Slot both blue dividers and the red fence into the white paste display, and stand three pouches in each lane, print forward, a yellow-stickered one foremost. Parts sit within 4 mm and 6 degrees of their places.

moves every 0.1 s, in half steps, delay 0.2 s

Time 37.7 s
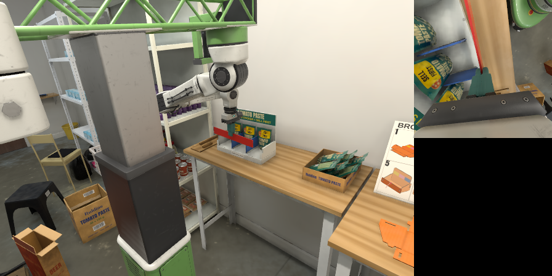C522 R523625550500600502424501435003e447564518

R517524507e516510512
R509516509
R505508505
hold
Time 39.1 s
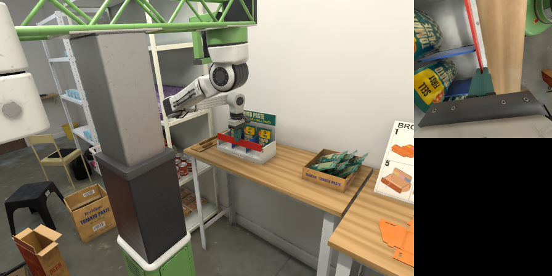C522 R529634552500600501428500431003e452569521

R500510498
R500510500
R500510500
R500510500
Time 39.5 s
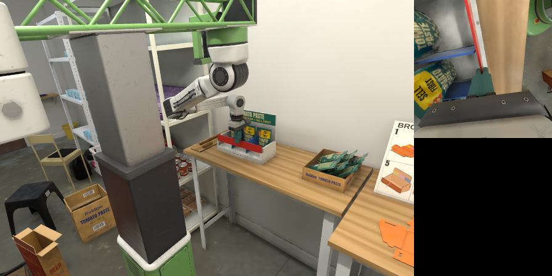C522 R529636551500600501428501431003e452570520

R500512500
R500512500
R500510500
R500510500
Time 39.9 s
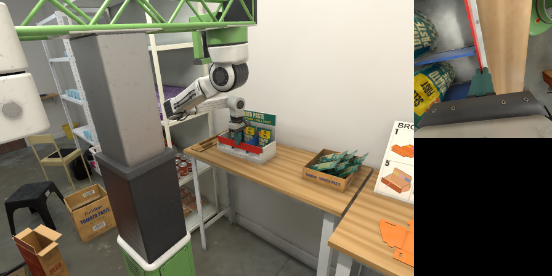C522 R529639551500600501428501431003e453572520

R500510500
R500510500
R500510500
R500510500
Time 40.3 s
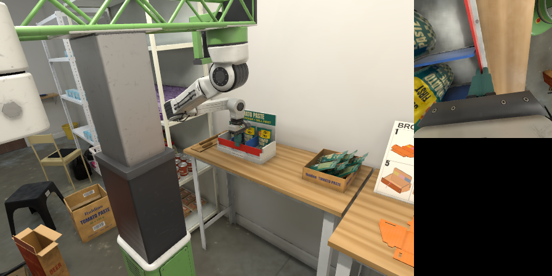C522 R529641551500600501428501431003e453573519

R500510500
R500508500
hold
R500500500
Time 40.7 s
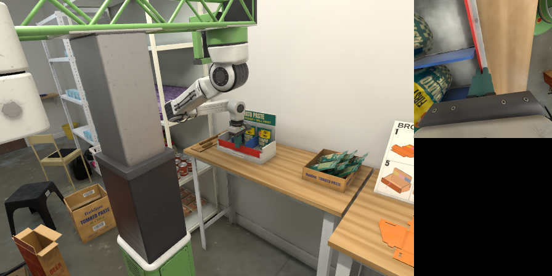C522 R529643552500600501428501431003e453574519

hold
hold
hold
hold
hold
R500500498500500500517
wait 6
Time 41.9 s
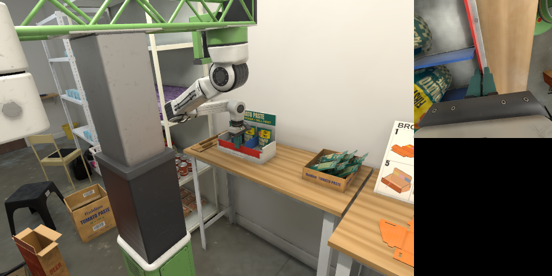C522 R529643551499600501428500431017e453574519

hold
R500498500
R500490500
R500480500
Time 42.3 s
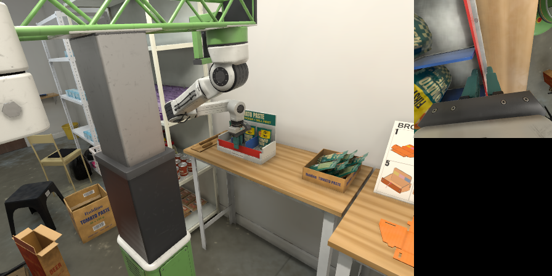C522 R529643551499600501428500431020e453574519

R499462508
R495442517502500498500
R489430530505500495500
R485424543507500493500e478460504
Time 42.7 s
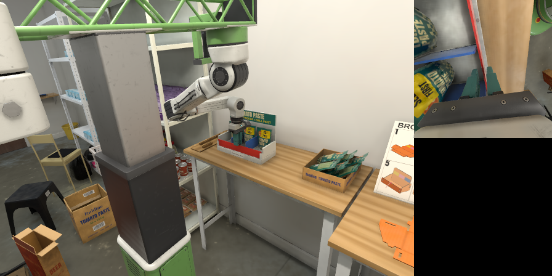C522 R528635553500600502428501431020e452570520

R485424555509500491500e481458505
R486428563508500489500e482464503
R491438570512500484500e490478500
R501452579515500481500e493492497
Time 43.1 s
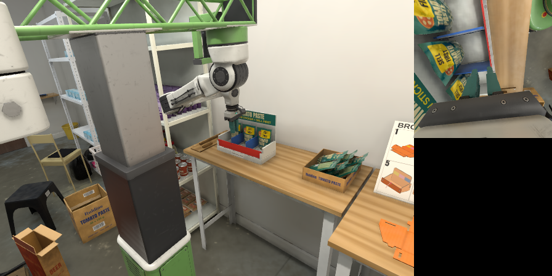C522 R525619565507599508428510431020e448562521

R513470579519500481500e502504500
R520482576521500480500e506514499
R518492560517500483500
R512496539510500488500
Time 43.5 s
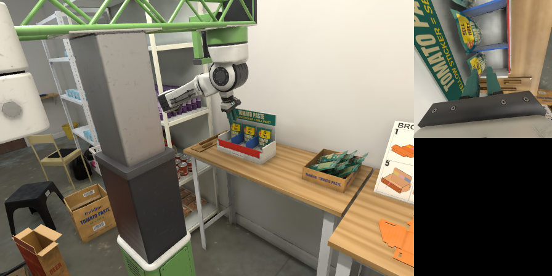C522 R527612581521596520431529434020e448562521

R507498517505500495500
R503500506
hold
hold
